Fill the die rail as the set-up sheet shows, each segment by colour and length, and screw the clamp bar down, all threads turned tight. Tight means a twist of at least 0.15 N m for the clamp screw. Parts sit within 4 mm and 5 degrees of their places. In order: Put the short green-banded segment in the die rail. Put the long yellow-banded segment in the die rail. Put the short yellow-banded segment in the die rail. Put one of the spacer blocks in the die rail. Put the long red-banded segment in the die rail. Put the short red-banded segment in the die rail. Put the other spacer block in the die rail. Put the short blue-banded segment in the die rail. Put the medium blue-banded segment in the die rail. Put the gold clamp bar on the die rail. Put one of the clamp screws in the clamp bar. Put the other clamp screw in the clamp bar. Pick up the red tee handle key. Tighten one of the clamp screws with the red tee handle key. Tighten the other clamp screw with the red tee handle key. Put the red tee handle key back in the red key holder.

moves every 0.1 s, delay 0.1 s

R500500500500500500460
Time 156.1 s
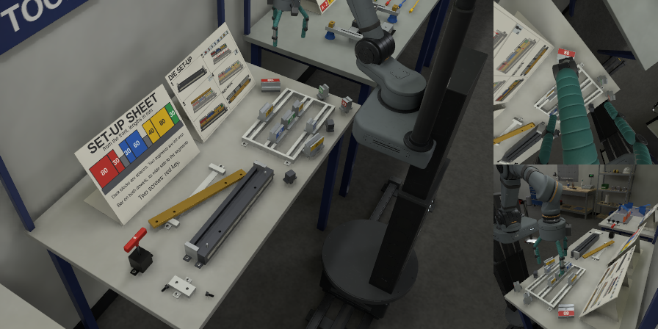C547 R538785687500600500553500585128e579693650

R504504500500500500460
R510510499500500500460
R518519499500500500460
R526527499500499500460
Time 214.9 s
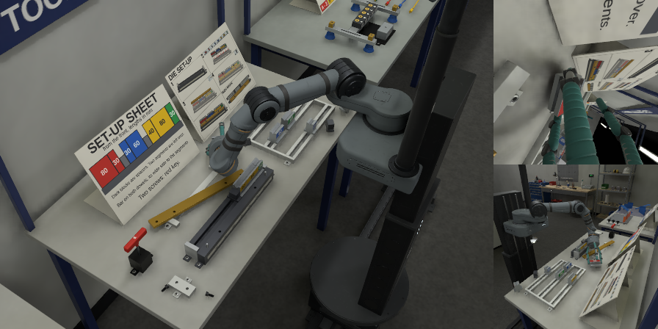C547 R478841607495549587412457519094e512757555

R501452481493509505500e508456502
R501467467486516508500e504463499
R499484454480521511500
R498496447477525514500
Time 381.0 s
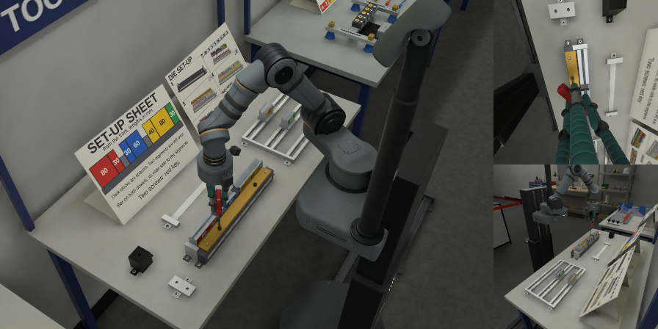C547 R478810503499600500400499504027e518697522

R499501504500554499500
R500501503500554500500
R500501502501554500500
R500501501501554500500e503504501
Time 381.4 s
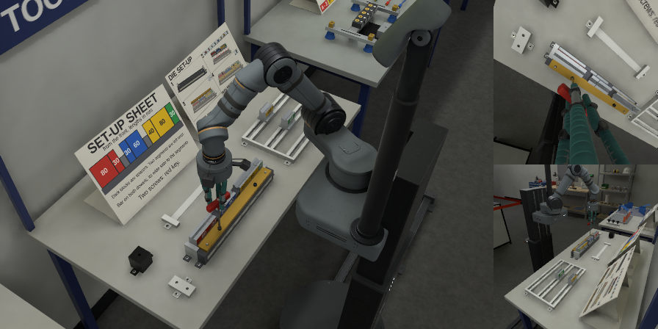C547 R478810504500600499436501577027e518697523

R501501501501554500500
R502501502500554501500
R502500502500554501500
R502500501500554501500
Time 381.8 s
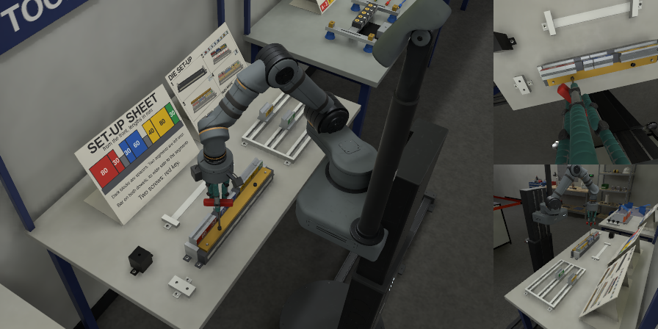C547 R479811504501600499514501599027e519698523

R501500500501553500500
R501500499501554500500
R501500499501554500500
R501500499501554500500
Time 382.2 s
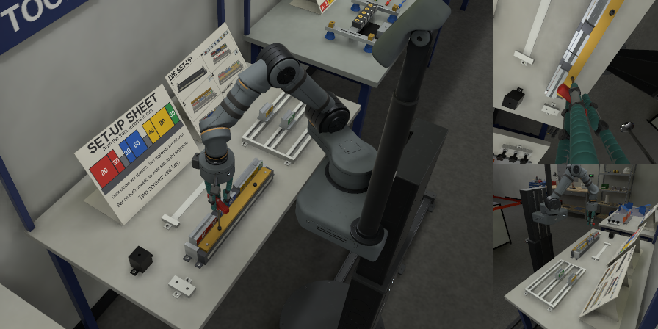C547 R480811504500600499582500557027e520698523

R500500499501554500500
R500500499501554500500e504503499
R500500499501554500500
R500500500501554501500
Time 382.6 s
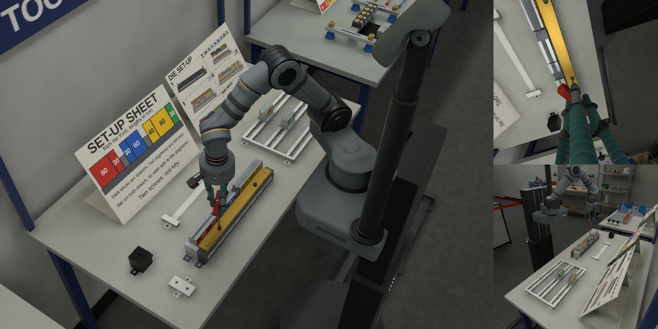C547 R480811503501600499598499478027e521699523

R499500500501554500500
R498500500501549500500
R499500500501531500500
hold
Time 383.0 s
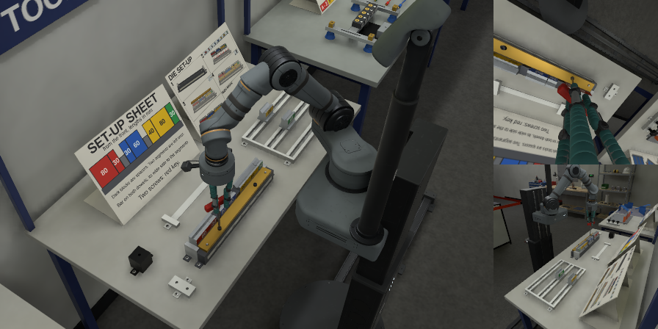C547 R480811502500600499556499417027e521700523

hold
R500500501501500500500
R500499501501499500500
R500495501501494500500
R500492501501486500500
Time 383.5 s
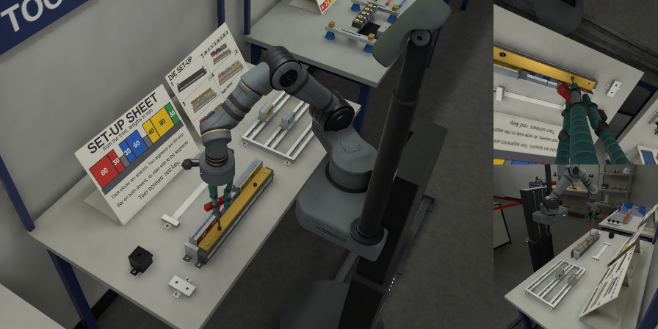C547 R480811502500600499553499415027e521700523

R501492502501468501500
R502497501501451501500
R501500502501445500500
R500501503500444499500
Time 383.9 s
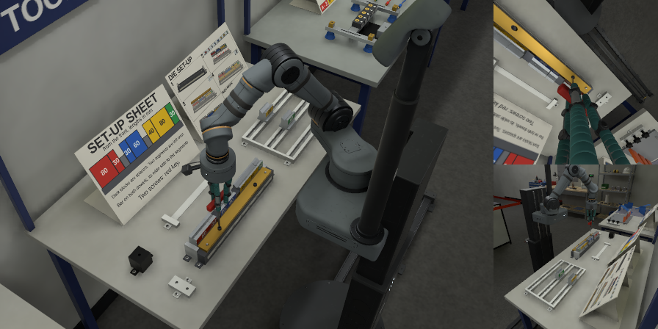C547 R480808503499600500580500440027e522698523

R499500502500443499500
R499499502500443500500
R499499502500443501500e500500502
R499500502500443500500
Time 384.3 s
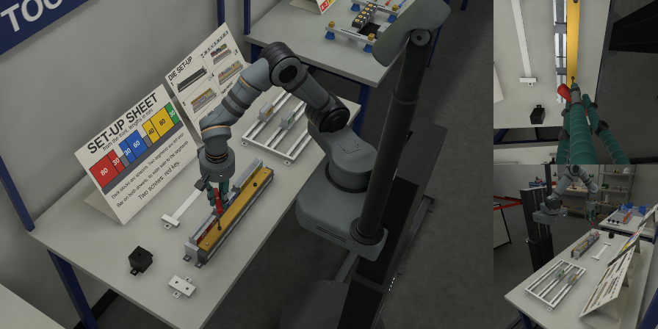C547 R480808504500600500594500533027e521697523

R499500501500443500500
R497500501500443500500
R497500500500443500500
R498500500500443500500
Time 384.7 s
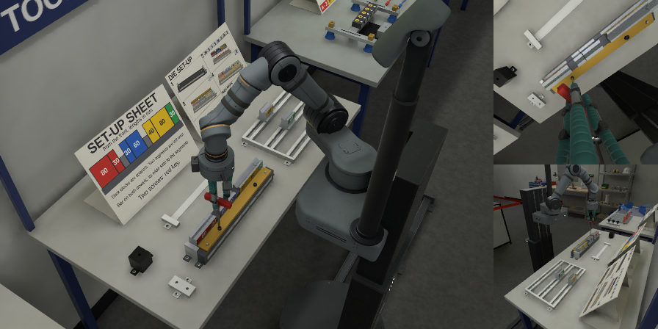C547 R479808504500600500535500594027e520697524

R498500499500443500500
R498500499501442500500
R498500498501443500500
R499500498500443500500
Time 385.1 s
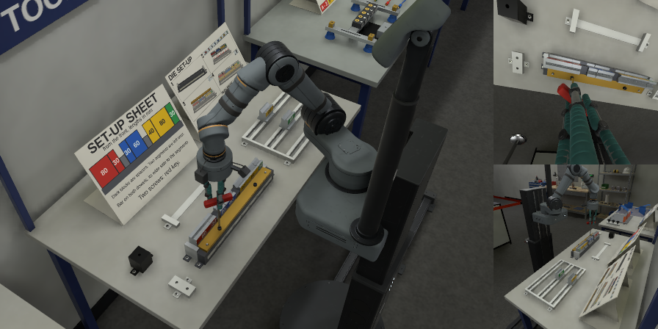C547 R478808504500600500450500587027e519696523

R499500498500443500500
R499500498500442500500
R500500498500443500500
R501500497500443500500
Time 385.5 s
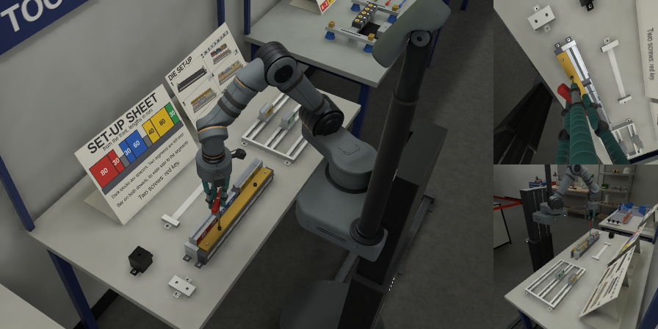C547 R478808503500600500401500517027e518696522

R502499498500443500500e502501500
R502499498501442500500
R502500499500442501500
R501500499500447500500
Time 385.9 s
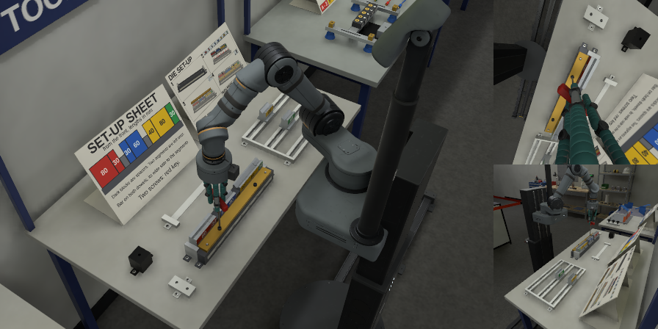C547 R478808502500600500425501434027e518696521

R501500500500467500500
R501500500500489500500
hold
hold
